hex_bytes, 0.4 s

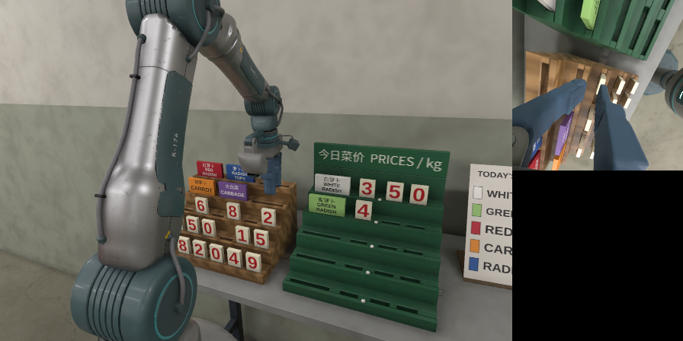R 20 375 850, 4 100 5, -44 7 -90, 20. Base. Camera 593, -2 35 94, 100 6 0

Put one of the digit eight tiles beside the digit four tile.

3438CB8D8800800800C7D800800800
